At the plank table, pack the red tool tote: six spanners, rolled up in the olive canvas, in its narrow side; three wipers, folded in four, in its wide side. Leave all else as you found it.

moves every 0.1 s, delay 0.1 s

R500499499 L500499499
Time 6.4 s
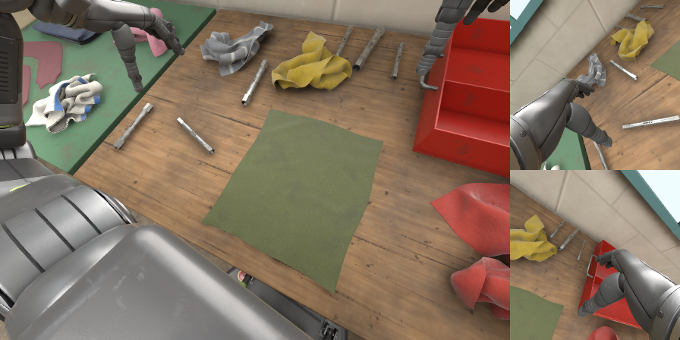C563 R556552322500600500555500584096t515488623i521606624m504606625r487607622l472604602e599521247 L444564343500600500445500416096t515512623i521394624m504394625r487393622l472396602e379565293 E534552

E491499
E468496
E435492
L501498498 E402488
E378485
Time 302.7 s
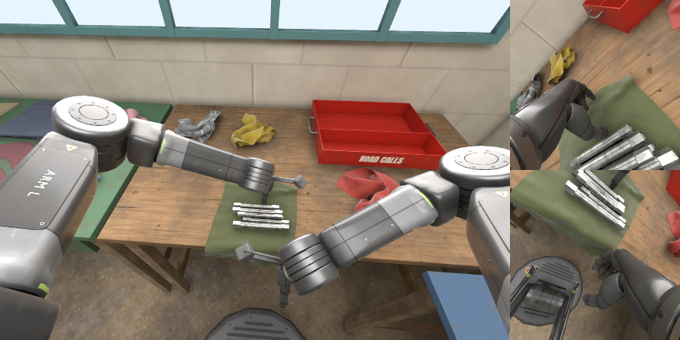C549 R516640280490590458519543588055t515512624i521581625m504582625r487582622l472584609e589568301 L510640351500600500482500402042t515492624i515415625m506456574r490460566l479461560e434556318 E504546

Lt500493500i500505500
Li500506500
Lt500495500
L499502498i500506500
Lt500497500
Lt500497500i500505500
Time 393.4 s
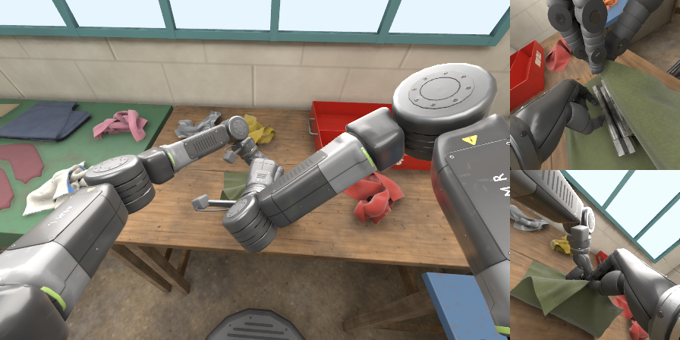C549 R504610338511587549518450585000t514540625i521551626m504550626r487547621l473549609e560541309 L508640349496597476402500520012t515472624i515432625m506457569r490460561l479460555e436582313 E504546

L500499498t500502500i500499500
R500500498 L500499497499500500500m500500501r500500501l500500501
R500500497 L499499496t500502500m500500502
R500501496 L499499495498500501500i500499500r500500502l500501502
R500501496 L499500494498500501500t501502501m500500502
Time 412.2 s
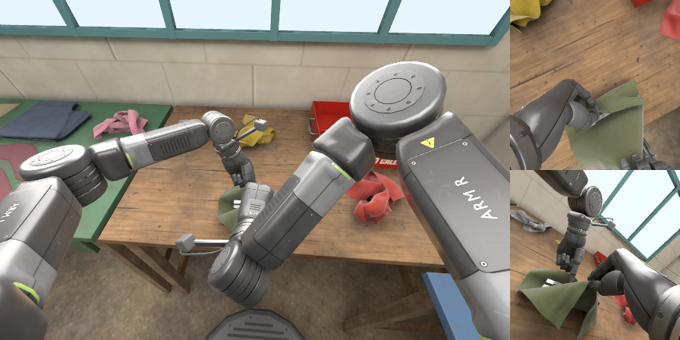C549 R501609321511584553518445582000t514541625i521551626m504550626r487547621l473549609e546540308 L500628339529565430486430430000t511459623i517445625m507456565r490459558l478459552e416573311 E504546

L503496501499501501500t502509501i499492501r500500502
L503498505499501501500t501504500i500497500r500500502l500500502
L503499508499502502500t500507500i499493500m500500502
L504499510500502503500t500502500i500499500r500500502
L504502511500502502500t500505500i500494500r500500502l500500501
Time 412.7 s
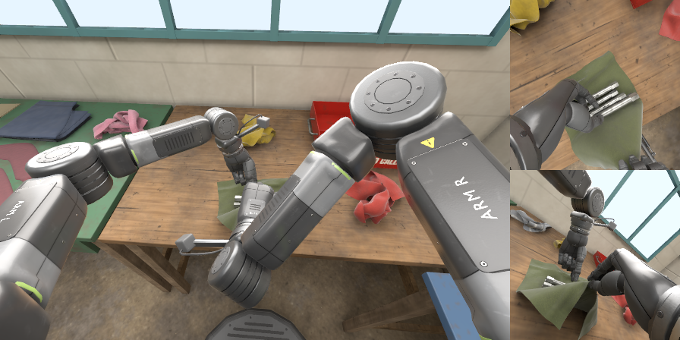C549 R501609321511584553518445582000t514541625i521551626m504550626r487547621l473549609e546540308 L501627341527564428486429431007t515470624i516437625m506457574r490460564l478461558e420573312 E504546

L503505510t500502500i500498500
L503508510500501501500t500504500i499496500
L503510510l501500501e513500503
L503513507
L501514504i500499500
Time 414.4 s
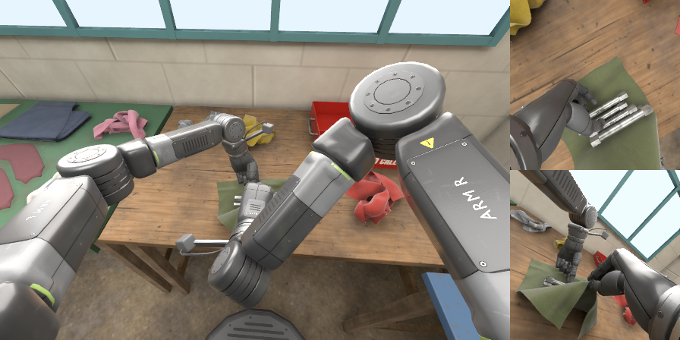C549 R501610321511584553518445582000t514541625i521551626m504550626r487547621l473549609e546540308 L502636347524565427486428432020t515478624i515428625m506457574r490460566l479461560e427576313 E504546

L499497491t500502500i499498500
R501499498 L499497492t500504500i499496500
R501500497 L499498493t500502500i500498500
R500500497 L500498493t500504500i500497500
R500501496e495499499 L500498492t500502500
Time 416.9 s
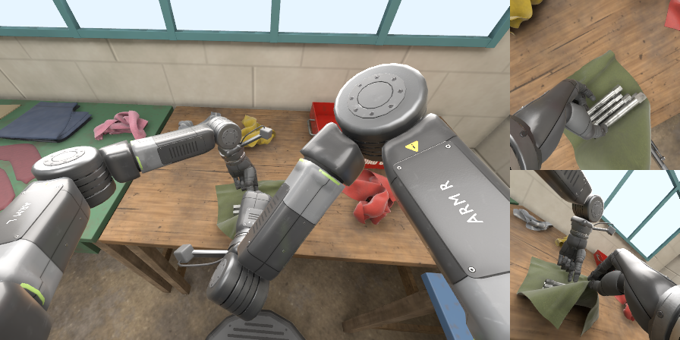C549 R500612318511584553518445582000t514541625i521551626m504550626r487547621l473549609e541540308 L500633340524568430485432428038t515490624i515417625m506457574r490460566l479461560e420575312 E504546

L502496512508512499500
L502498512509515499500
L502499511509515499500
L502499511509515499500
L502498512509516500500
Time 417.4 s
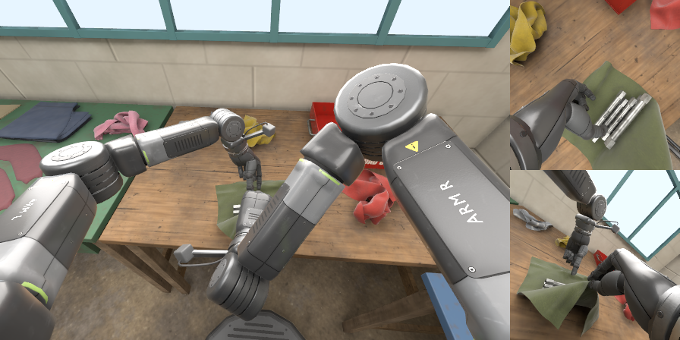C549 R500612318511584553518445582000t514541625i521551626m504550626r487547621l473549609e541540308 L501632347511577437467443425039t515490624i515416625m506457574r490460566l479461560e424573313 E504546

L502498511509516500500
L502498511509516499500e505496503
L501499511509515499500e503496503
Re498497499 L501499511509515499500
L501499510509516499500
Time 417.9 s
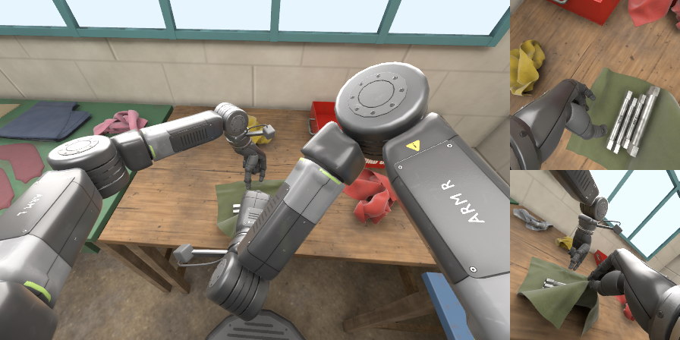C549 R500612317511584553518445582000t514541625i521551626m504550626r487547621l473549609e541540307 L501631354495586449446455429039t515490624i515416625m506457574r490460566l479461560e427571315 E504546

L502499508509516498500
L502501505508515496500
L502502503508515495500
L501503502508515495500
L502503501507515495500
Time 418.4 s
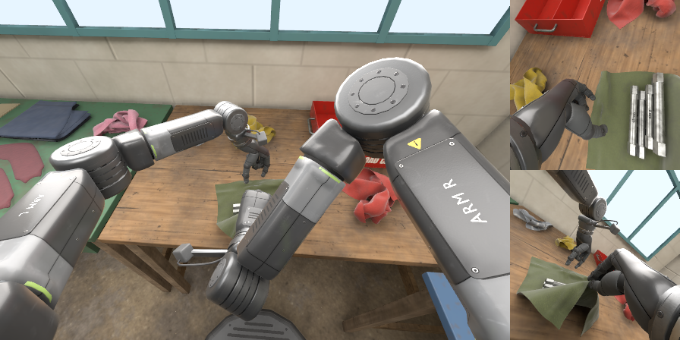C549 R500611317511584553518445582000t514541625i521551626m504550626r487547621l473549609e540539307 L501632359488593465425469442039t515490624i515416625m506457574r490460566l479461560e427572314 E504546

L502502501507515494500
L501502502507516494500
L501503502507515494500
L501503502507515494500
L501503501507516495500
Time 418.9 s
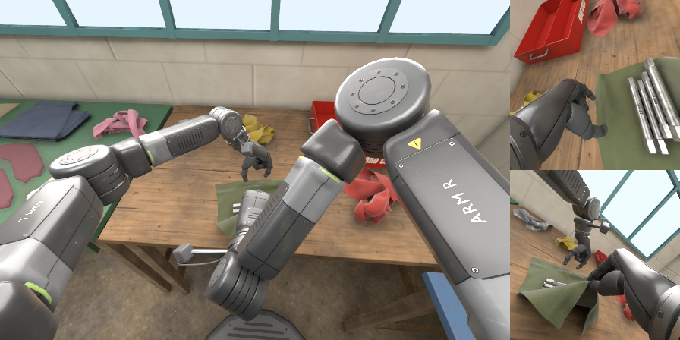C549 R500611317511584553518445582000t514541625i521551626m504550626r487547621l473549609e541539307 L502634361490598481409484462039t515490624i515416625m506457574r490460566l479461560e425576313 E504546

L502503501508516495500
L502503501508515494500e500505498
L501503501507514494500
L501502502506512496500
L501502501504509497500
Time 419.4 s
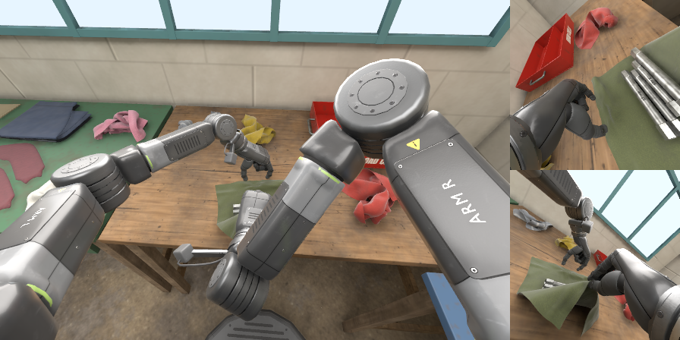C549 R500612318511584553518445582000t514541625i521551626m504550626r487547621l473549609e540539307 L502637363498600496401497488039t515490624i515416625m506457574r490460566l479461560e424580311 E504546

L501500500502506498500
hold
hold
hold
L501501498
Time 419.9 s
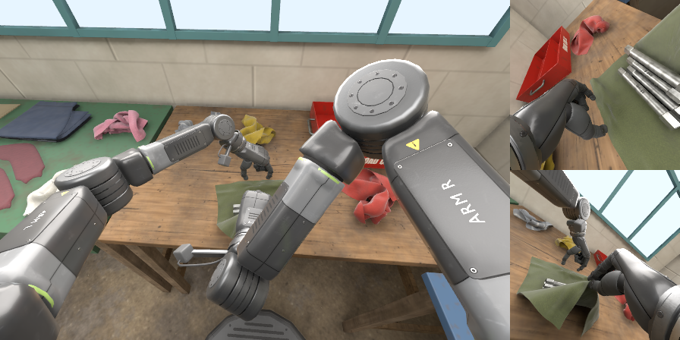C549 R500612318511584553518445582000t514541625i521551626m504550626r487547621l473549609e540539307 L502638364500600500400500497039t515490624i515416625m506457574r490460566l479461560e425581311 E504546

L501504498
L501507497
L501508497
L500507497
L500505497t500498500i500502500
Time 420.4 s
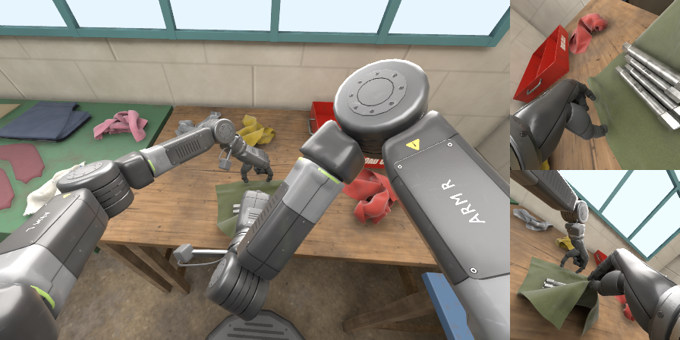C549 R500612318511584553518445582000t514541625i521551626m504550626r487547621l473549609e540539307 L503641363500600500400500497039t515490624i515416625m506457574r490460566l479461560e425583310 E504546

L500502498t500493500i500507500m500500499
L501502498t501484499i501516499m500500497r500500497l500500498
L501502497t502474496i502525496
Lt503470493i503527493m500500497r500500497l500500497
L500501497t502479495i502518495m500500497r500500497
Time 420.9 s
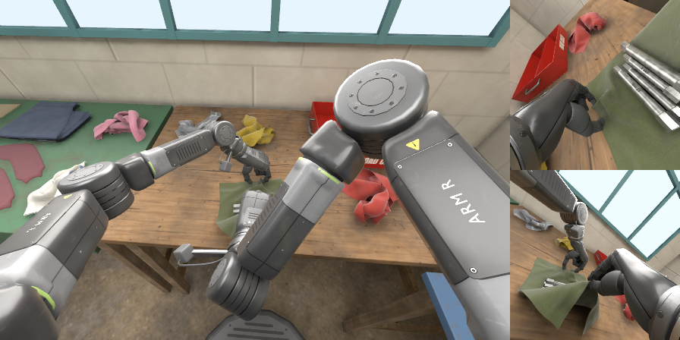C549 R500612318511584553518445582000t514541625i521551626m504550626r487547621l473549609e540539307 L503642362500600500400500497010t516472622i516437623m506457572r490460563l479460558e425584310 E504546

L501499497t501492499i501506499
Lt499503502i499497502m500500499r499500500
L501499497t499510503i499490503m500500502r500500502l500500502
Lt499515504i498486504m500499504r500501503l500501502
L500499498t499511503i498489503r500500502l500501502
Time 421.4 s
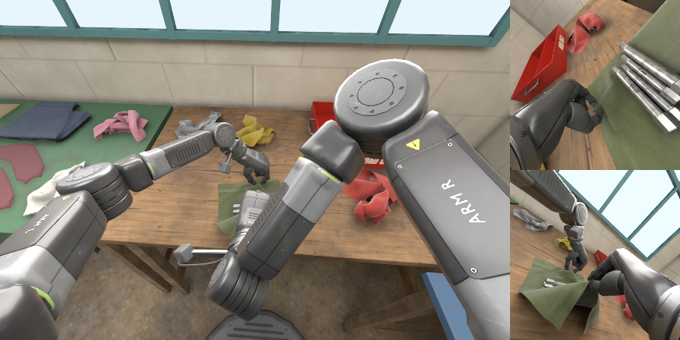C549 R500612318511584553518445582000t514541625i521551626m504550626r487547621l473549609e540539307 L503642361500600500400500497002t516466622i517440623m506457570r490460563l479461557e424584310 E504546

L500500498t499509502i498492502m500500502r500500502l500500502
L500501497t500501501i499499501m500500502r500499502
Lt500494500i500502500m500500501
L501502497t501486497i501510497m500500499r500500499l501500498
L501502497t502477493i503520494m500500497r500500497
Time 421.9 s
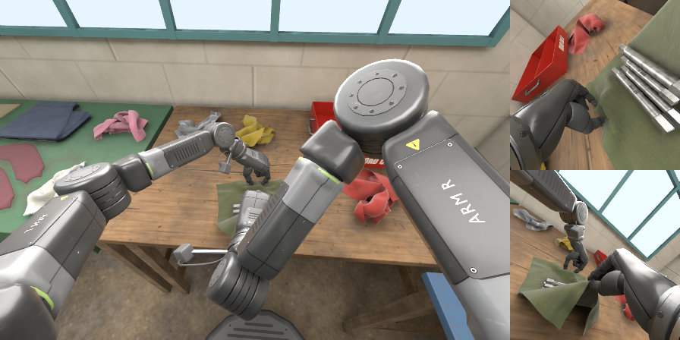C549 R500612318511584553518445582000t514541625i521551626m504550626r487547621l473549609e540539307 L503641361501600500400501497011t515471624i515433625m506456574r490459566l478461560e424584310 E504546

L501501497t503474489i504524490m500500497l501500497
L500500497t502481492i503517493m500500497r500500497l501500497
Li503516493m500500497r500500497
L500499497m500500497l500500498
Lt502482492i503518493m500500497r500500497l500500498
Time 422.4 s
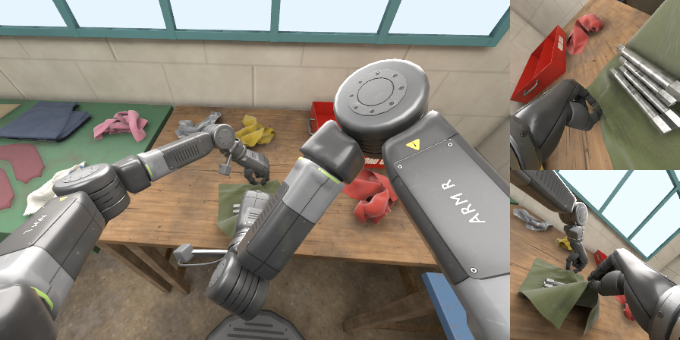C549 R500612318511584553518445582000t514541625i521551626m504550626r487547621l473549609e540539307 L503642360500600500400500497000t516458621i516443623m507456569r491460561l479461555e423584309 E504546

L501500497t502481492m500500497l500500498
Li503519492m500500497r500499497l500499498
L501500498t503480491i504519491m500500497l500499498
Lt502479491i502520491m500500497r499499498
Lm500499498r499499499l500499499
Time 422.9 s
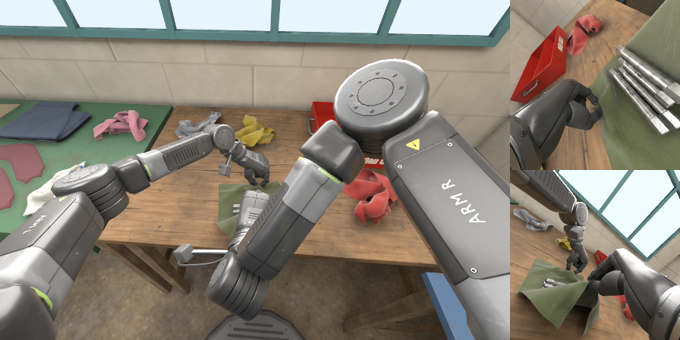C549 R500612318511584553518445582000t514541625i521551626m504550626r487547621l473549609e540539307 L503642359501600500400501497000t515458622i518444623m507456564r491459557l479460552e423584309 E504546

hold
Li504521491r500498499l500499499
hold
Lt505479490
Lt505478490i504521490
hold
hold
Li504522490
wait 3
L501498498t505477490
L500495497
L500490496
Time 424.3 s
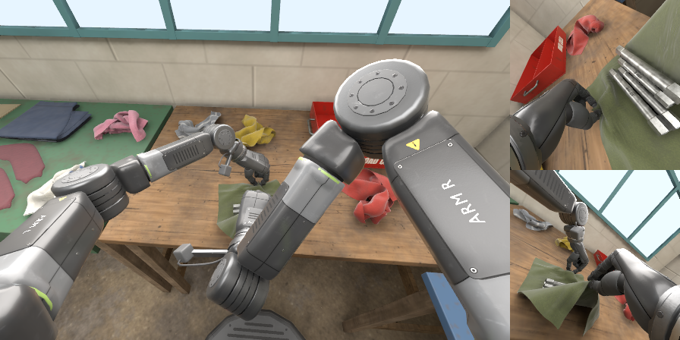C549 R500612318511584553518445582000t514541625i521551626m504550626r487547621l473549609e541539307 L503642359501600499400501497000t513458622i516444624m507455563r490457556l478459551e423584309 E504546

L501486495
L501483494t505477489i505523489
L500483494
L500483493e492490502
L501484491
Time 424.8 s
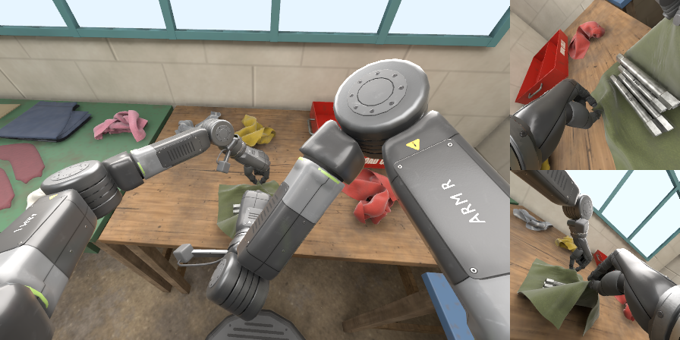C549 R500612318511584553518445582000t514541625i521551626m504550626r487547621l473549609e540539307 L502635357500600500400500497000t513458623i516443624m507455563r490457556l478459551e420582309 E504546

L501485489500501500500
L501487487
L501487487500501500500
L501487487
L501489487500501500500
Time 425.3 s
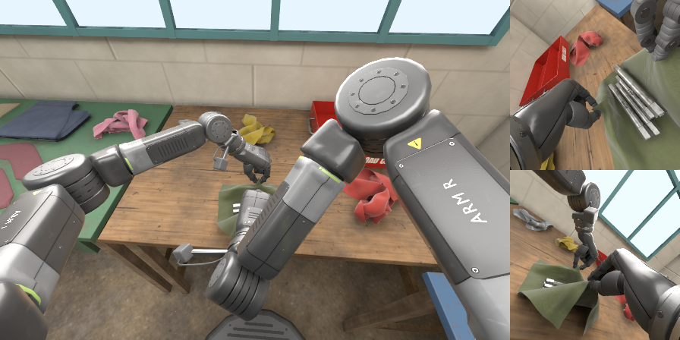C549 R500611317511584553518445582000t514541625i521551626m504550626r487547621l473549609e541539307 L502628351501600500400501498000t513458623i516443624m507455563r490457556l478459551e415578309 E504546

L501491485500502500500
L501493484
L501494484500502500500
R501499498 L501495483499502500500
L500496483499502500500
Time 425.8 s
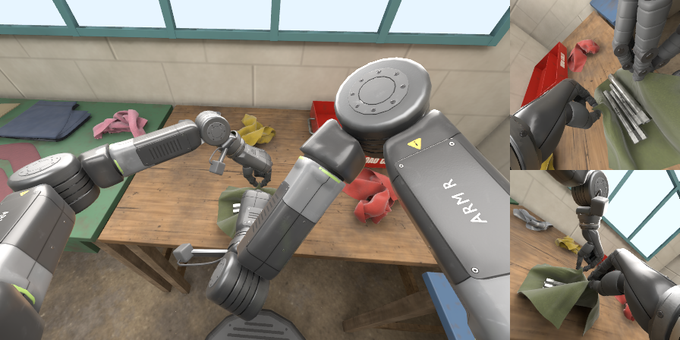C549 R500611318511584553518445582000t514541625i521551626m504550626r487547621l473549609e541539307 L502624344501600500400501501000t513458623i516443624m507455563r490457556l478459551e412576308 E504546

R501500497 L500498484499502501500
R501500495e496499499 L500500485498503501500
R501500494e493496498 L500502486497503500500
R501500495e493497498 L500502486497503500500e497501498
R501501495e495499499 L500503487497503500500e498500498
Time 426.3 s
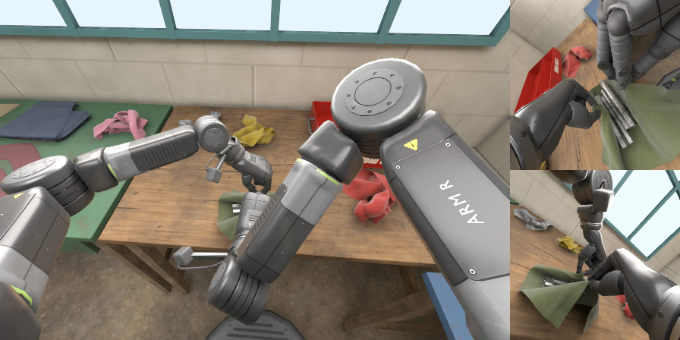C549 R500612316511584553518445582000t514541625i521551626m504550626r487547621l473549609e539538307 L502624336500600497400500505000t513458623i516443624m507455563r490457556l478459551e409577307 E504546

Re497499499 L501502488498502500500
R501500497 L501505488498502500500
L500505490498502500500
L500504490498502500500
R500499499 L500505491498502501500
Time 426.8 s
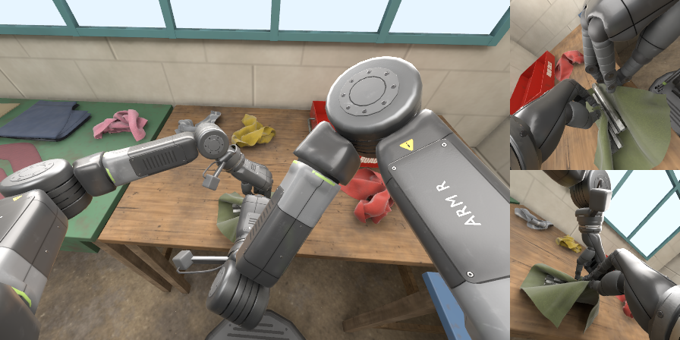C549 R500612315511584553518445582000t514541625i521551626m504550626r487547621l473549609e538538306 L502626330500600493400501509000t513458623i516443624m507455563r490457556l478459551e408578306 E504546

L501503492
L501502495
hold
hold
hold
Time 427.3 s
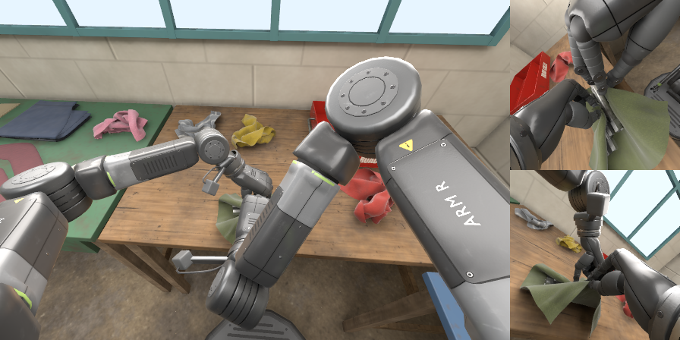C549 R500612315511584553518445582000t514541625i521551626m504550626r487547621l473549609e537538306 L502628328499600491401500511000t513458623i516443624m507455563r490457556l478459551e408579305 E504546

hold
hold
hold
hold
hold
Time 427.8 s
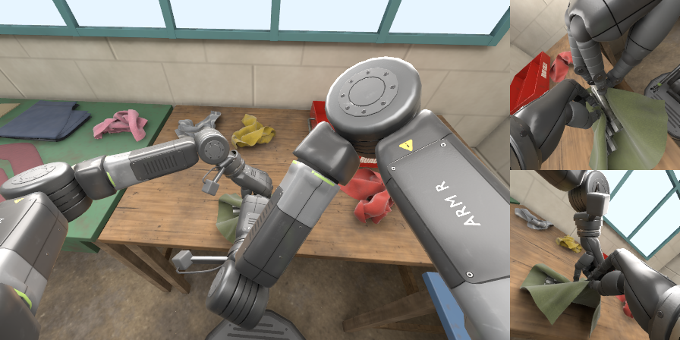C549 R500612315511584553518445582000t514541625i521551626m504550626r487547621l473549609e537538306 L502628328499600491401500511000t513458623i516443624m507455563r490457556l478459551e408579305 E504546

hold
hold
L501499498
hold
hold
hold
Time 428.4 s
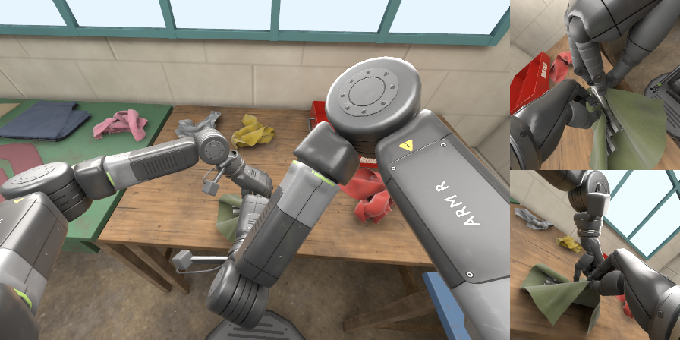C549 R500612315511584553518445582000t514541625i521551626m504550626r487547621l473549609e537538306 L502628327499600491401500511000t513458623i516443624m507455563r490457556l478459551e408579305 E504546

hold
hold
hold
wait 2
L501497501
R501498500 L501496503500499500500
